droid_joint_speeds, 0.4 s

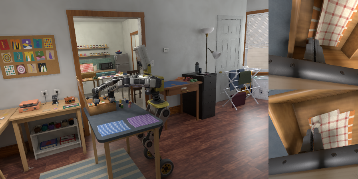R joints 91 11 -111 41 -78 73 -156, 621 -151 851, 9 -3 -100, 10 -99 3, 5. L joints 98 -13 -118 64 117 -53 74, 445 -165 851, 2 -26 -97, 9 -96 26, 2. Torso joints 369. Base. Camera 817 1611 1416, -35 -91 -21, -93 37 -7

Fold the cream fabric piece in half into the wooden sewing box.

[0.01, 0.00, 0.00, 0.00, 0.00, 0.00, 0.00, 0.87, 0.01, 0.00, 0.00, 0.01, 0.00, 0.00, 0.00, 0.87, 0.000, 0.000, 0.000, 0.000]
